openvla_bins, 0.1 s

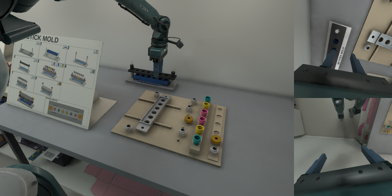R 61 6 -135, 0 84 54, 8 -54 84, 110. L 50 -116 817, -1 84 54, -36 50 -79, 48. Base. Camera 425, 0 -84 -54

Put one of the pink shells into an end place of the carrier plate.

128 128 128 128 128 128 255 137 136 115 128 128 128 110 128 128 128
